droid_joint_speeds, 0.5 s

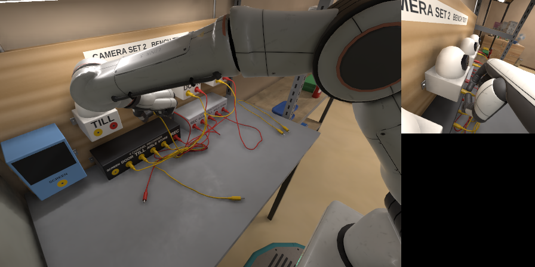R joints -27 36 73 157 -98 -13, 747 121 986, 38 -18 -91, 0 -98 19, 0, tips 23 53 154, 26 79 157, 9 64 89, -14 62 79, -32 59 72. Torso joints 438. Base. Camera 240 401 1344, 55 -55 -63, -71 -71 0

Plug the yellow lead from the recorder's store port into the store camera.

[-0.03, -0.13, 0.16, -0.03, 0.05, -0.01, 0.99, -0.008, -0.049, 0.024, -0.009, 0.048, 0.028, 0.000, 0.000, 0.000, 0.000, 0.000, 0.000, 0.000, 0.000, 0.000, 0.000, 0.001, 0.000, 0.000]
